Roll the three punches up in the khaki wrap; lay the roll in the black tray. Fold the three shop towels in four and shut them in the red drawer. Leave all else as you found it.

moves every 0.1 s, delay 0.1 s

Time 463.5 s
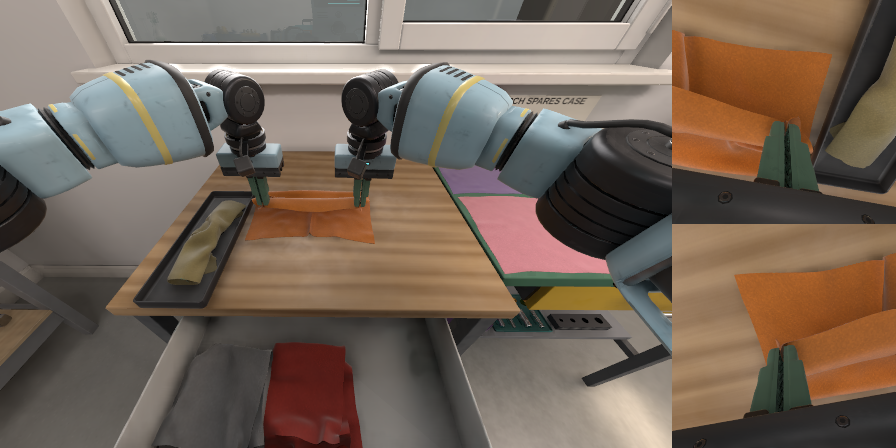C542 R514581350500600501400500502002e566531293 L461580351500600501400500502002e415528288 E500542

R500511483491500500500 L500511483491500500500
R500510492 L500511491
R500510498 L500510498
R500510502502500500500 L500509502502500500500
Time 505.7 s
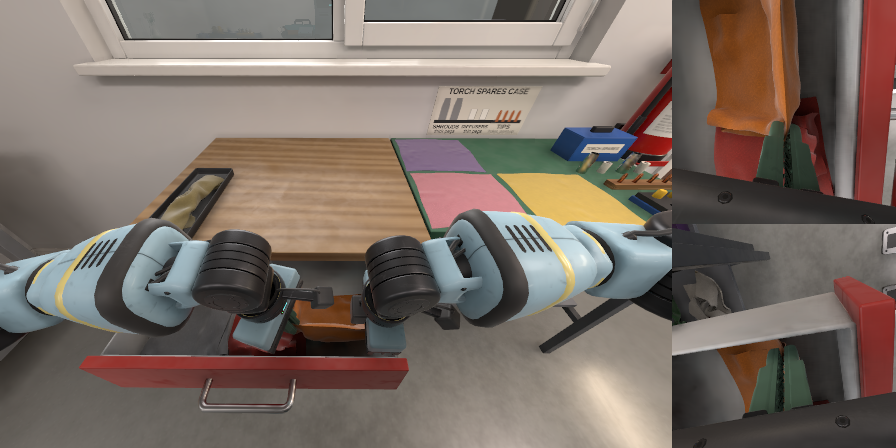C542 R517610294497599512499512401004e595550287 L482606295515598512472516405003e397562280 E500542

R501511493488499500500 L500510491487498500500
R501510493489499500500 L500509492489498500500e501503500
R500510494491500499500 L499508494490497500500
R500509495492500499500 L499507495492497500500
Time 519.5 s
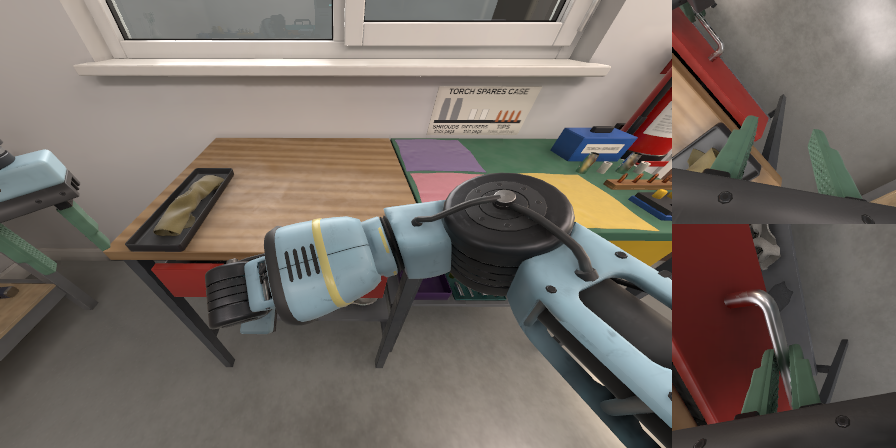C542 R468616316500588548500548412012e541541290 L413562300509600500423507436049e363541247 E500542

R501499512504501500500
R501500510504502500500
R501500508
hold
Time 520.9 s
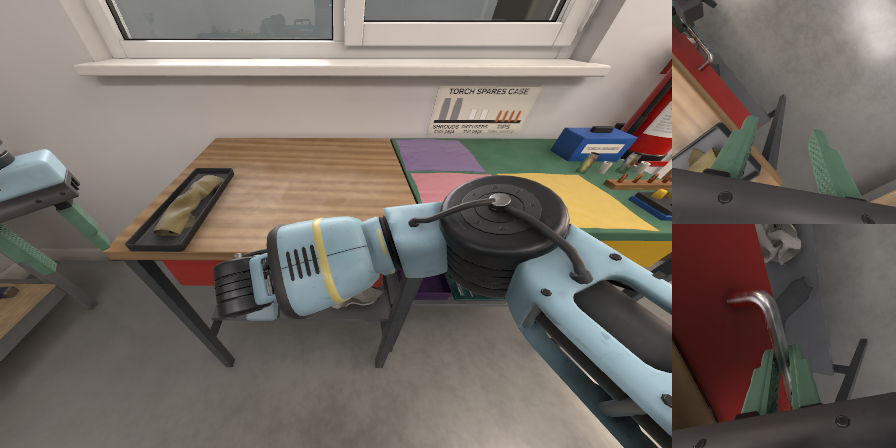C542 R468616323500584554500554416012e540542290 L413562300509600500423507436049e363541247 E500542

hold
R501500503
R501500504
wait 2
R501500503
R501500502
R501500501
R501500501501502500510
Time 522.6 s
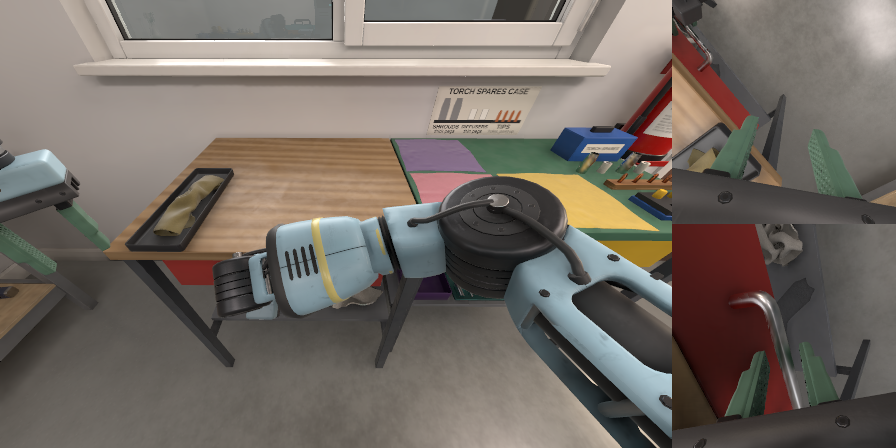C542 R468616323501584554499554416030e540542290 L413562300509600500423507436049e363541247 E500542

R500496497
R500493495e500492500
R500489492
R500486490
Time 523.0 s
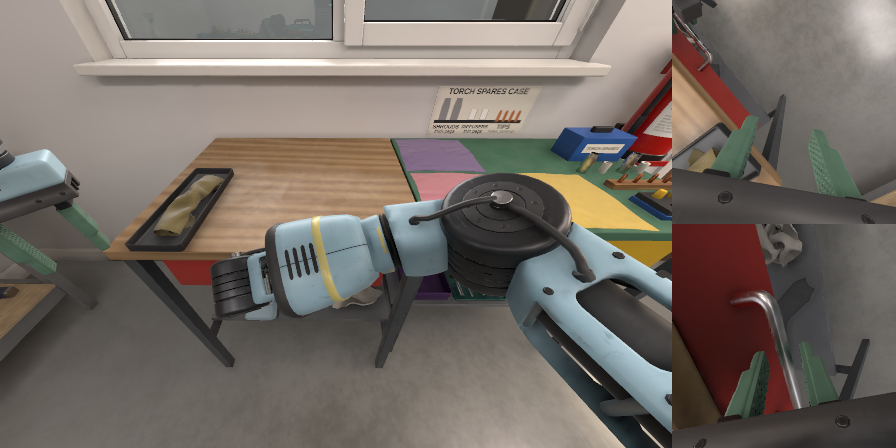C542 R468614321501584555499555416030e540539290 L413561300509600500423507436049e363541247 E500542

R500483490
R500483489
R502482488
R505480487498500500505
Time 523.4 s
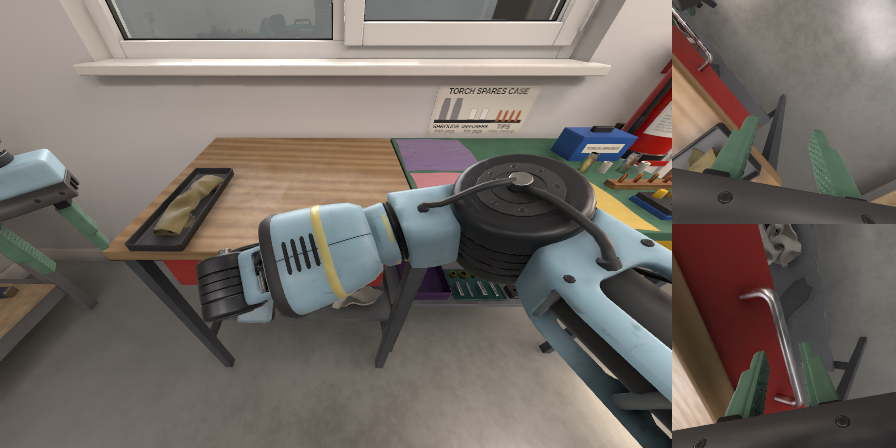C542 R469605316501584555499555416030e542535290 L413561300509600500423507436049e363541247 E500542

R511478486496501500500
R517476484495502501508e519483502
R523474483494503502500e527480502
R527474484493504502505
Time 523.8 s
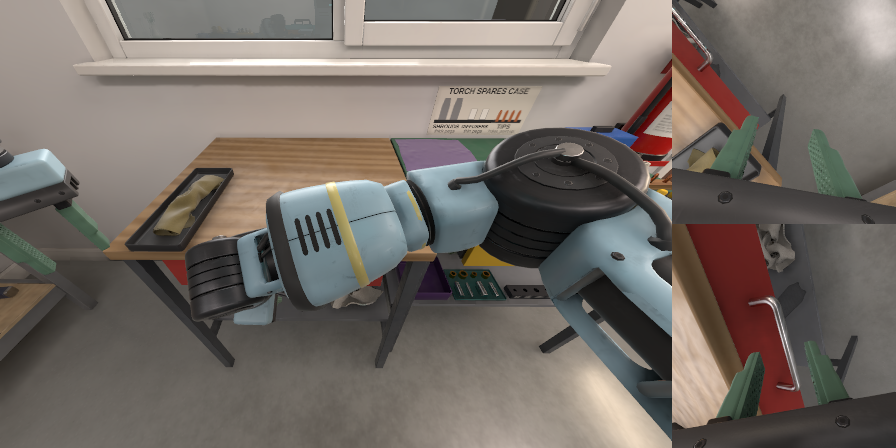C542 R474596310500587550497550413040e550527291 L413562300509600500423507436049e363540247 E500542

R529476486492504502500
R530479487492504502504
R533481489494505502500
R536483490494506502505e538491497
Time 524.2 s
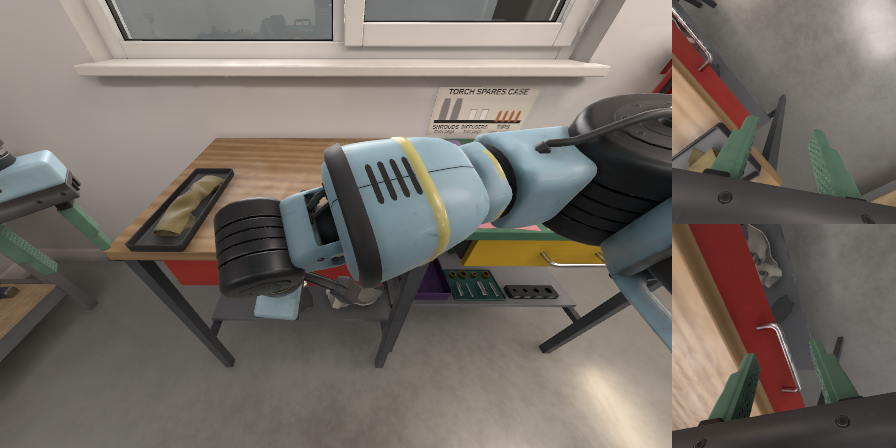C542 R487586304500591540490540409049e565523291 L413562300509600500423507436049e363541247 E500542

R541484491494507502500e542490494
R546484492494508503504
R549484492494509503500
R551484492494510503504
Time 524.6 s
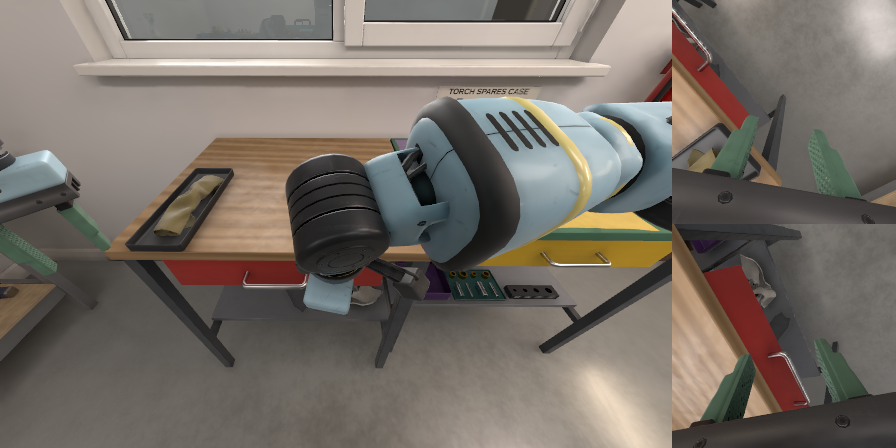C542 R506579300500595533478532408058e585520287 L413562300509600500423507436049e363540247 E500542

R552485492494510502500e552498480
R551486493494510502503e550497476
R549488493495510502500
R547489494495510502503
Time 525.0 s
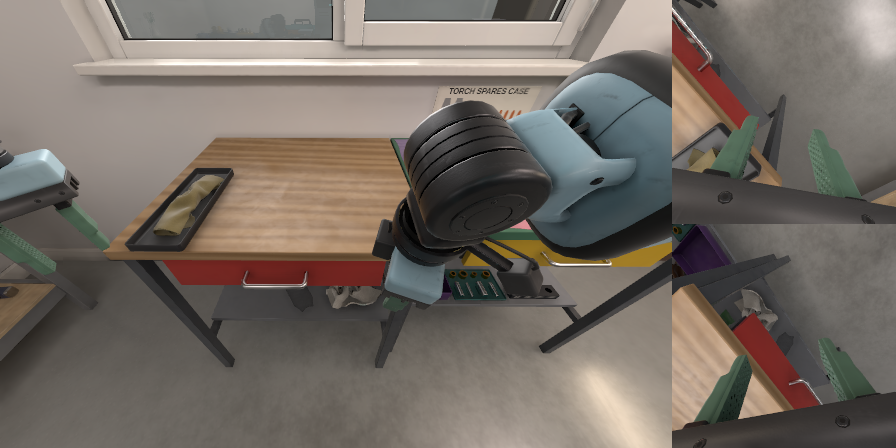C542 R528572297500597525464523410065e607520278 L413562300509600500424507436049e363541247 E500542

R543490495495509502500
R538491495496507502500
R531492496497506501500
R523494497498505500500e516499483
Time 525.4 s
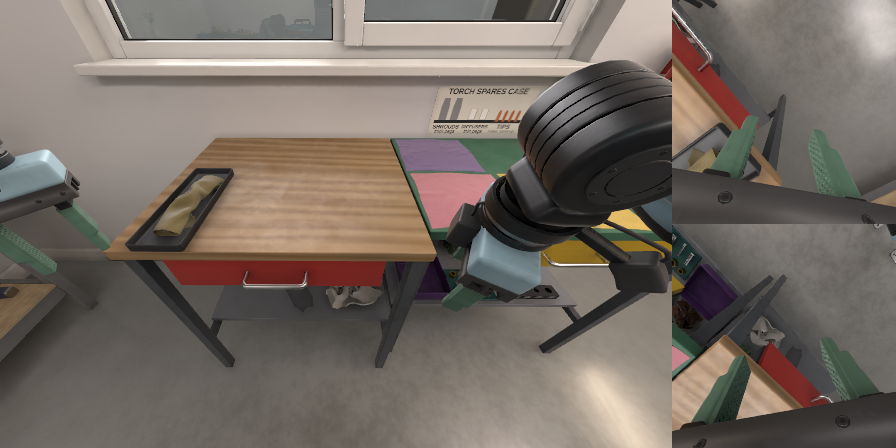C542 R546568295500598519452516414068e622522267 L413562300509600500423507436049e363541247 E500542

R512497499
hold
hold
R500500500
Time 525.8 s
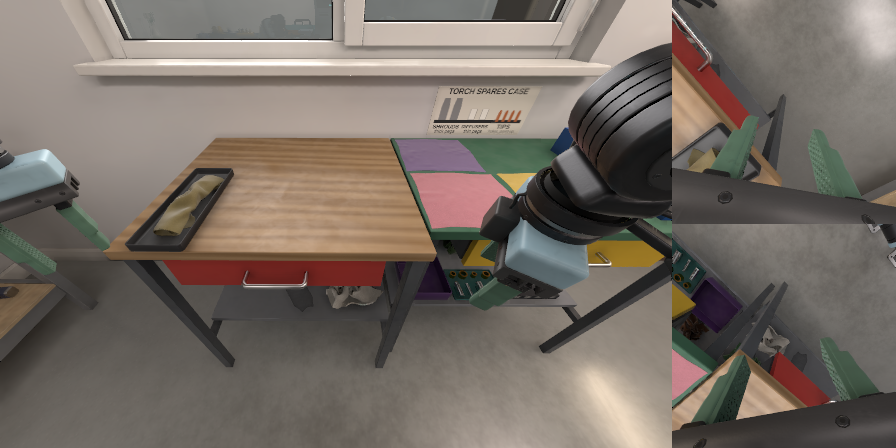C542 R551567294501598518450516415068e624522264 L413562300509600500423507436049e363541247 E500542

hold
hold
hold
hold
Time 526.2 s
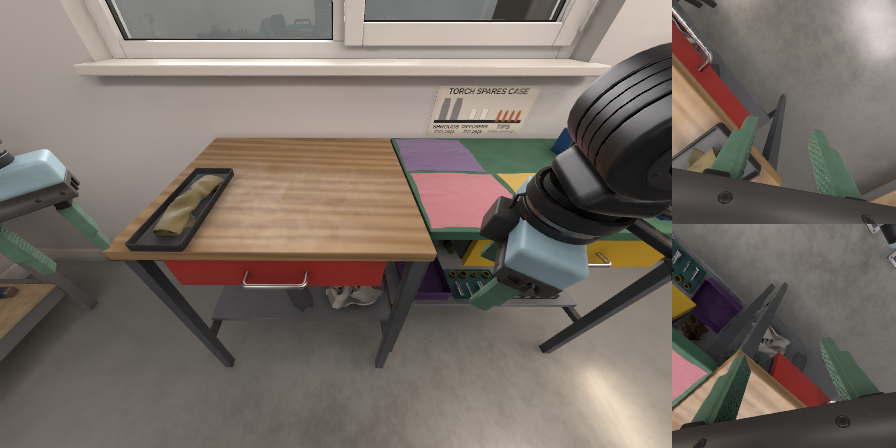C542 R551567294501598518450516415068e624522264 L413562300509600500423507436049e363541247 E500542

hold
hold
hold
hold
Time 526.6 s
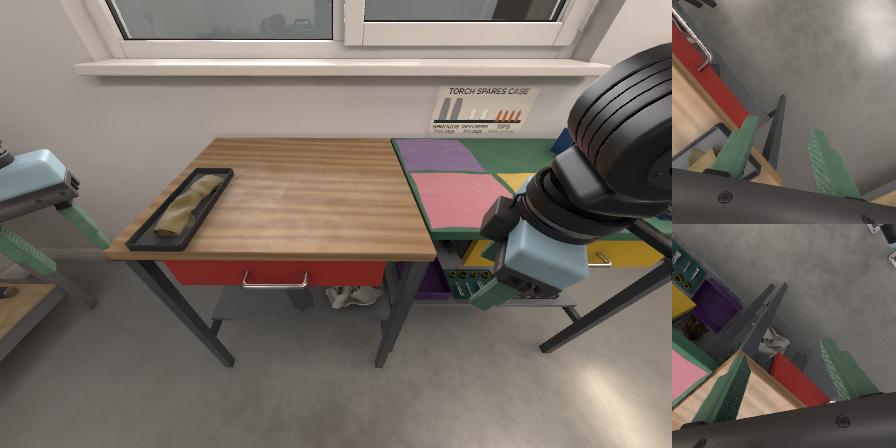C542 R551567294501598518450516415068e624522264 L413562300509600500423507436049e363541247 E500542

done
